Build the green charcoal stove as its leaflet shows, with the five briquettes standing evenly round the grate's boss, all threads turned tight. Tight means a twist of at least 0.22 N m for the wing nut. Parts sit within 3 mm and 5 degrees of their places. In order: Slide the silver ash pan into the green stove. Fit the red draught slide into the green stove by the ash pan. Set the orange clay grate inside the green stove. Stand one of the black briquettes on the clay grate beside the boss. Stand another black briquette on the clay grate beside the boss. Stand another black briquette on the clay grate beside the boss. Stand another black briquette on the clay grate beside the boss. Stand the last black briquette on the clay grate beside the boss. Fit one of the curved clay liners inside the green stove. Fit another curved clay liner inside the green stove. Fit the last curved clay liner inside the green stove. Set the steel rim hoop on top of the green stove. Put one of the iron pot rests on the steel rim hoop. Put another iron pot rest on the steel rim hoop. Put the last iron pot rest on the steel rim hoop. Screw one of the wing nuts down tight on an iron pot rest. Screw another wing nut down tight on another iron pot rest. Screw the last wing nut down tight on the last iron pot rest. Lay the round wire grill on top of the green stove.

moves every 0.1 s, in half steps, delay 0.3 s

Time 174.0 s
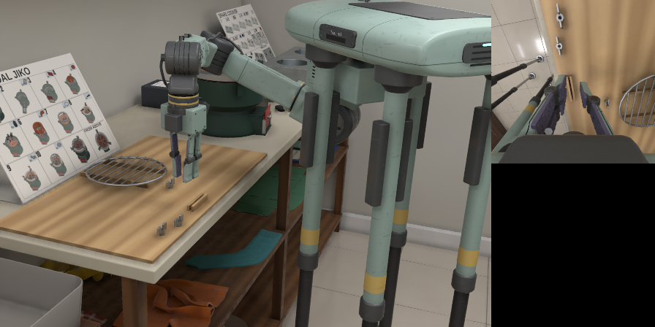C520 R471626569500600501411500545024e479577657

R496504476
hold
R498500501498500501500
hold
hold
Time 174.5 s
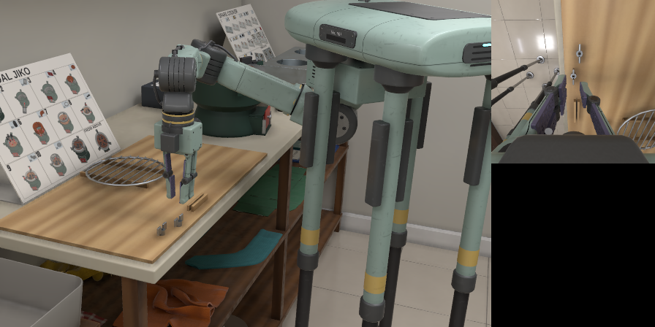C520 R470629556500600500407500537024e477579645

hold
hold
R498500501
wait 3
R500518500
R500538500
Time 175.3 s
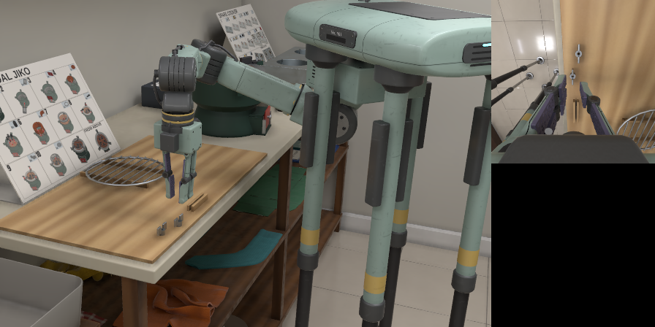C520 R470629557500600500407500537024e477579646

R500544500500498500500
R502540499
R502538499e497512502
R500532500
R500516500
